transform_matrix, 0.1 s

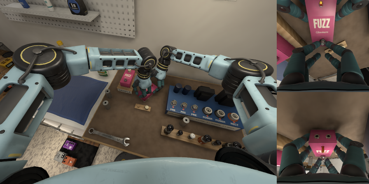R 504 -123 31, -29 35 -89, -77 -63 0, 54, tips 19 -35 131, 19 35 131, -19 35 131, -19 -36 131. L 445 -51 67, -5 7 -100, -80 -60 0, 11, tips 19 14 131, 19 -14 131, -19 -14 131, -19 13 131. Base. Camera 125 -7 549, 56 -5 -83, -9 -100 0
right matrix: 0.565 -0.773 -0.288 0.504 -0.687 -0.635 0.354 -0.123 -0.457 -0.002 -0.890 0.031; gripper: 0.054; thumb: 0.019 -0.035 0.131; index: 0.019 0.035 0.131; middle: -0.019 0.035 0.131; ring: -0.019 -0.036 0.131
left matrix: 0.597 -0.800 -0.053 0.445 -0.797 -0.600 0.067 -0.051 -0.086 0.002 -0.996 0.067; gripper: 0.011; thumb: 0.019 0.014 0.131; index: 0.019 -0.014 0.131; middle: -0.019 -0.014 0.131; ring: -0.019 0.013 0.131
base: 0.000 0.000 0.000

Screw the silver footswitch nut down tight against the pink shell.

right matrix: 0.565 -0.773 -0.289 0.504 -0.687 -0.635 0.354 -0.123 -0.457 -0.002 -0.890 0.030; gripper: 0.039; thumb: 0.019 -0.021 0.128; index: 0.019 0.011 0.125; middle: -0.019 0.011 0.125; ring: -0.019 -0.013 0.126
left matrix: 0.952 -0.295 -0.084 0.439 -0.294 -0.956 0.024 -0.060 -0.087 0.002 -0.996 0.066; thumb: 0.019 0.013 0.131; index: 0.019 -0.013 0.131; middle: -0.019 -0.013 0.131
